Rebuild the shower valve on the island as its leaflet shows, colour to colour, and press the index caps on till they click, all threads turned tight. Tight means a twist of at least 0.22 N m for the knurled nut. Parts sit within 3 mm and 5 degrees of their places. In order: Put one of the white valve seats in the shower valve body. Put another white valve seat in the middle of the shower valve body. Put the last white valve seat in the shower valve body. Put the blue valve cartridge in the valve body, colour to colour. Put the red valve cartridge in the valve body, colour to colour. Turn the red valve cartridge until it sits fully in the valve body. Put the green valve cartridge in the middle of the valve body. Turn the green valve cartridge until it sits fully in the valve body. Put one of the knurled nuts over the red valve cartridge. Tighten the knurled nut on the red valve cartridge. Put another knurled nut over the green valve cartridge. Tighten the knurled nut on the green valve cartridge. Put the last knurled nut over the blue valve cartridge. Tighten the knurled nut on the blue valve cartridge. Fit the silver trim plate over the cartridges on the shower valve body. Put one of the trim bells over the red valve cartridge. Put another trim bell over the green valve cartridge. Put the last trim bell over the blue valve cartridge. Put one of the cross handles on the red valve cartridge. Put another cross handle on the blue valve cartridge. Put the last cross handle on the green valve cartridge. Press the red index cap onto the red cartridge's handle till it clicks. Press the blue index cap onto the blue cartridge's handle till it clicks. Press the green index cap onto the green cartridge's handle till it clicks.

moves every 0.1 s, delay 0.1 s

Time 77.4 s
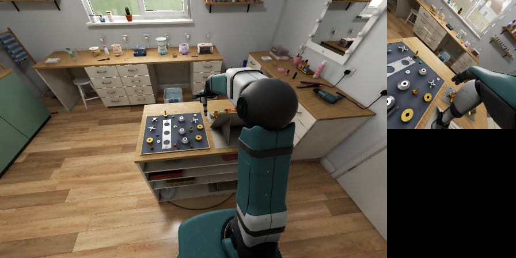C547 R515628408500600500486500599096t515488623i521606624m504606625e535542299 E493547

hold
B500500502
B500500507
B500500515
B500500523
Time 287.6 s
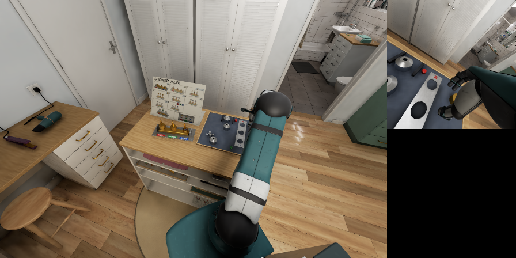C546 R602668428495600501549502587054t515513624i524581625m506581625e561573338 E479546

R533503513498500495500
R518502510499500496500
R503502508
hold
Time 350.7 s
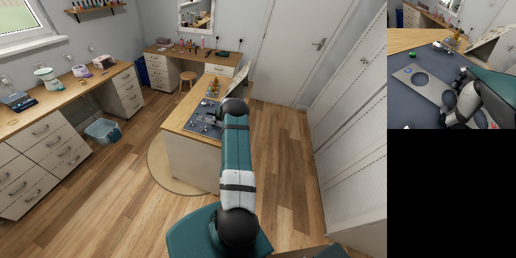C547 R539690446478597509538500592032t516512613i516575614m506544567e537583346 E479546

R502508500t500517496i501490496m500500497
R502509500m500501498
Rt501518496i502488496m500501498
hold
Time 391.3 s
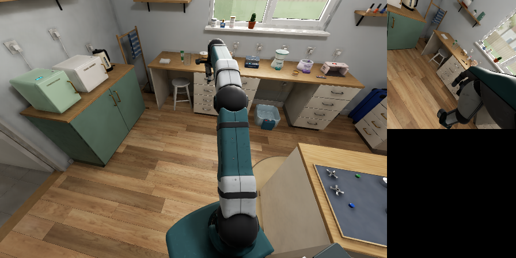C547 R521607452500600500496500600043t515507619i515587621m506543574e529566335 E479546

B534499481
B530499483
R500499499 B526499486
B521499490
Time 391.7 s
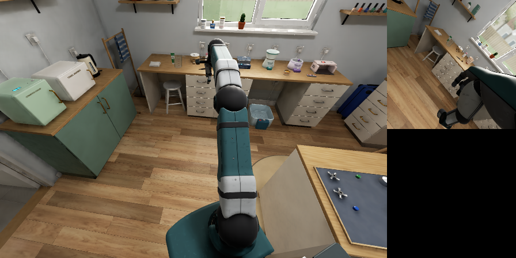C547 R521607452500600500496500600043t515507619i515587621m506543574e529566335 E479546

B516500492
B511500494
B507500495
B503500497
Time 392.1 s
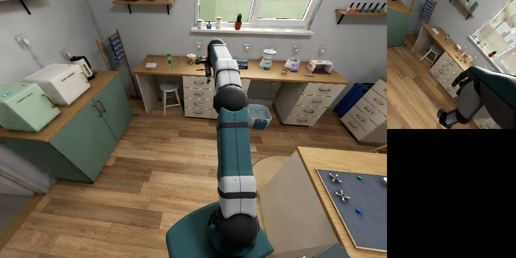C547 R521607452500600500496500600043t515507619i515587621m506543574e529566335 E479546

B503500496
B506500494
B511499491
B516499489
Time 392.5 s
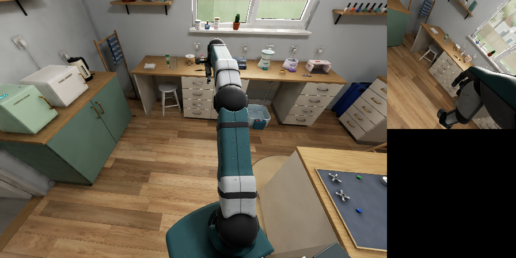C547 R521607452500600501496499600043t515507619i515587621m506543574e529566336 E479546

B520499489
B524499488
B529499484
B533499482
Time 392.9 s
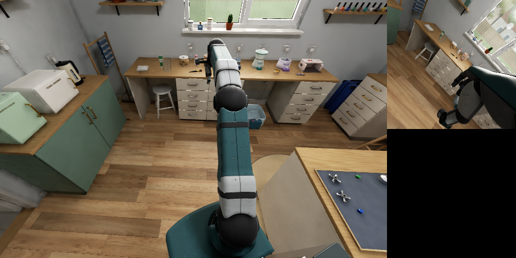C547 R521607452500600501496499600043t515507619i515587621m506543574e529566334 E479546

B537499480
B541499477
B545499473
R501501501 B548499471
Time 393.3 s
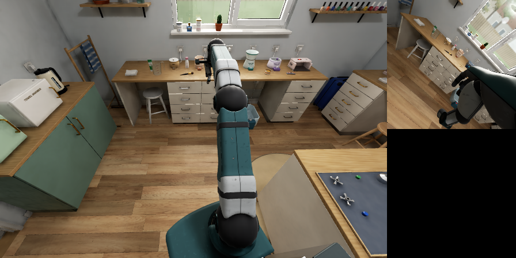C547 R521607452500600501496499600043t515507619i515587621m506543574e529566335 E479546

B552499468
B555499465
B557499463
B561498460
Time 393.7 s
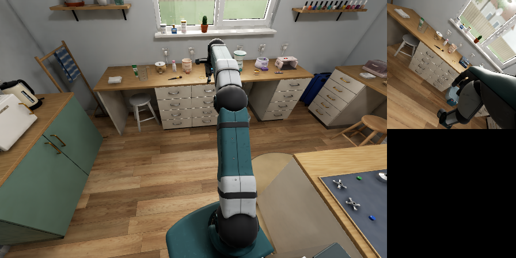C547 R522607452500600501496500600043t515507619i515587621m506543574e529565335 E479546

B563498457
B565498456
B568498455
R501500500 B570497453
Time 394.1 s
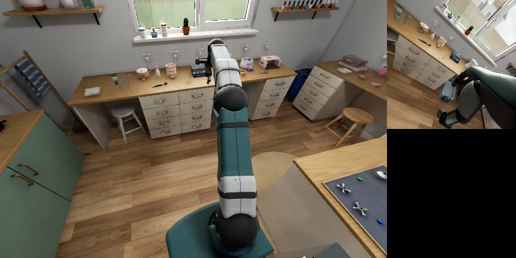C547 R521607452500600501496499600043t515507619i515587621m506543574e529565336 E479546

B570497451
B572497451
B573497451
B574497450
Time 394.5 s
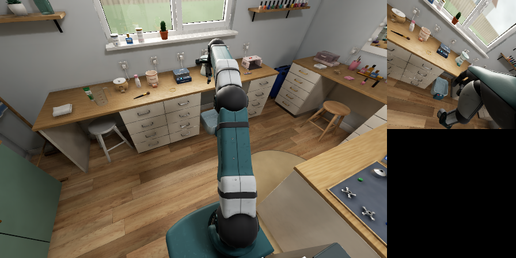C547 R522607452500600500496500600043t515507619i515587621m506543574e529566331 E479546

B575496449
B574496449
B574496450
B574497452
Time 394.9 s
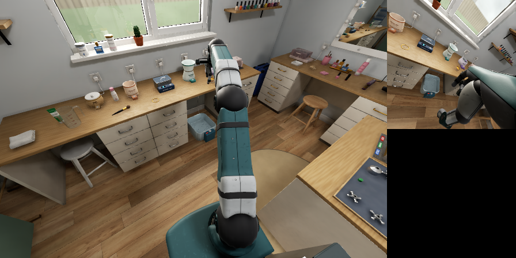C547 R522607452500600500496500600043t515507619i515587621m506543574e529566335 E479546

B573497452
B572496451
B571496452
B570497455
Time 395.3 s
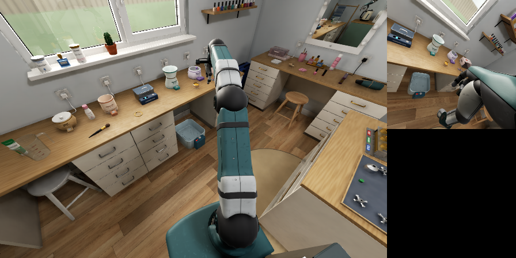C547 R522607452500600500496500600043t515507619i515587621m506543574e529566335 E479546

B567497456
B565497456
B563497458
B560497461
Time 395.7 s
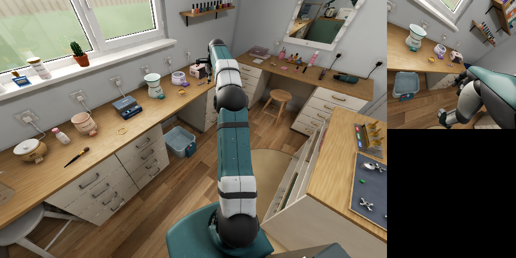C547 R522607452500600500496500600043t515507619i515587621m506543574e529566335 E479546

B558497463
B554498466
B551498468
B548498469
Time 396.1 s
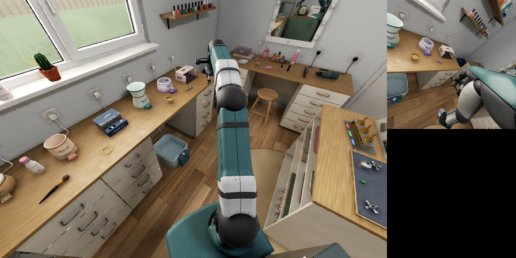C547 R522607452500600500496500600043t515507619i515587621m506543574e529566335 E479546

B545498472
R500500500 B540499476
B536499479
B532499481
